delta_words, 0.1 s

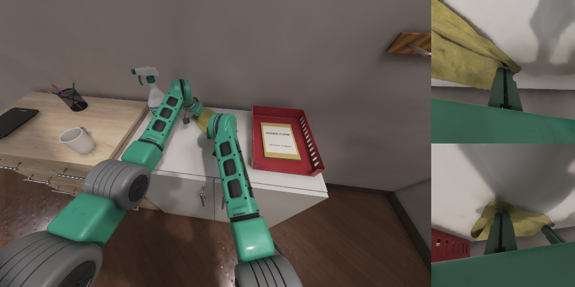R 21 526 447, -1 85 53, -100 0 -2, 2. L -98 528 601, 16 90 41, -89 -5 45, 3. Base. Head 23 52. Camera 661, 0 79 62, 100 0 0

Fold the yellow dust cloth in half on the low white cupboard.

R down 2 near 1 tipaway 0 close 2 L down 2 open 3 B500500500
